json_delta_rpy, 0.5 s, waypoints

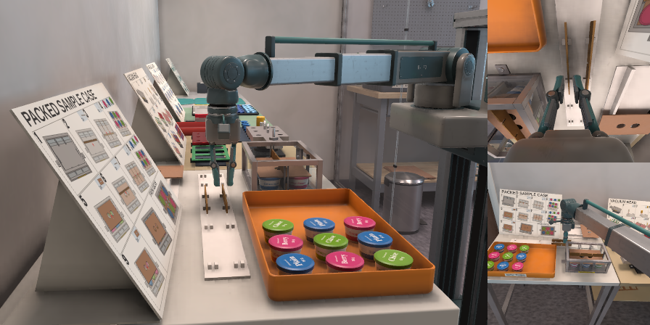R 772 442 54, 0 0 -100, 100 0 0, 16. Camera 832 1409 328, -11 -97 -24, -99 11 0

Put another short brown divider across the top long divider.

{"arm": {"position": {"x": -0.9, "y": 1.7, "z": -24.7}}}
